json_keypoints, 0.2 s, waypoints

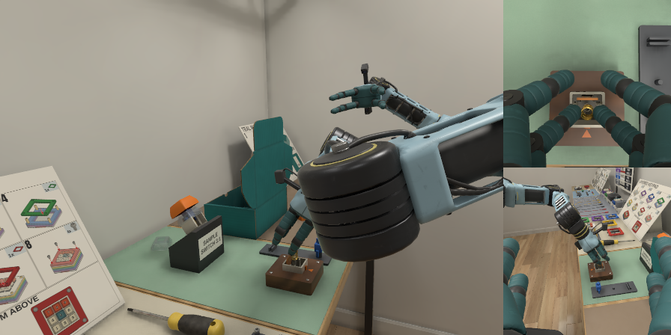R 478 -161 351, -13 98 -13, 99 12 -8, 112, tips 19 -66 131, 19 66 131, -19 66 131, -19 -66 131. L 474 202 84, 49 11 -87, 23 -97 0, 22, tips 19 19 131, 19 -19 131, -19 -13 132, -19 13 132. Base. Camera 112 744 378, 63 -75 -21, -77 -63 -5
{"right": {"points": [493.8, -278.9, 366.3, 413.0, -168.8, 356.4, 543.3, -152.9, 346.1], "thumb": [18.6, -65.9, 131.1], "index": [18.6, 65.7, 131.2], "middle": [-18.6, 65.7, 131.2], "ring": [-18.6, -65.7, 131.2]}, "left": {"points": [415.5, 188.5, 188.3, 478.5, 181.3, 84.3, 469.0, 221.8, 84.1], "thumb": [18.6, 19.2, 130.9], "index": [18.6, -18.7, 130.9], "middle": [-18.6, -13.1, 132.4], "ring": [-18.6, 13.5, 131.7]}, "base": [0.0, 0.0, 0.000]}

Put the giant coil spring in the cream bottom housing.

{"right": {"points": [494.2, -278.9, 366.1, 413.4, -168.9, 356.1, 543.7, -152.9, 345.9]}, "left": {"points": [415.6, 186.5, 181.4, 478.0, 180.9, 76.9, 468.4, 222.0, 77.5], "thumb": [18.6, 19.4, 130.9], "index": [18.6, -19.0, 131.0], "middle": [-18.6, -10.4, 131.7], "ring": [-18.6, 10.6, 130.7]}}
